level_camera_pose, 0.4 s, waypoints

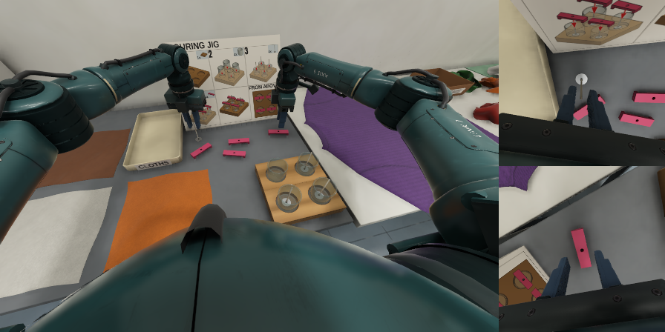R 118 384 523, 0 100 0, 0 0 -100, 40. L -198 374 487, -1 100 1, 100 1 -9, 19. Base. Head -12 52. Camera 447, 0 78 62, 100 0 0
R530596381500600500500500400040 L450593372499600501600501491019 B500500500 E500500

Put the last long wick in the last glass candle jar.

L450593372499600501600501491013 E501500
